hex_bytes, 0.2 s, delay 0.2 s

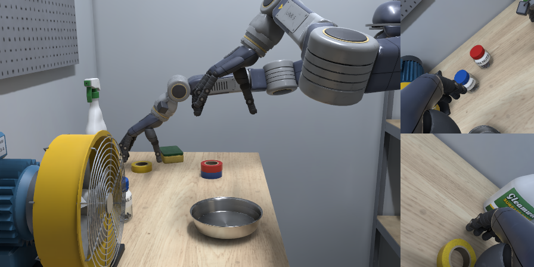R -179 356 1200, 0 100 0, -99 0 11, 89, tips 16 -5 125, 21 98 126, 4 99 126, -13 99 122, -28 99 105. L 53 158 895, 0 100 0, 100 0 -6, 96, tips 15 12 123, 21 -106 124, 4 -106 125, -13 -107 122, -28 -104 102. Camera 396, 0 23 97, 100 1 0

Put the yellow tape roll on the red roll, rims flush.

7FB8028408008008006F07F487E8037FF7988018087868008007887FF7FC7AA807800800800800800800000800800800800800800800800800800800800800800800
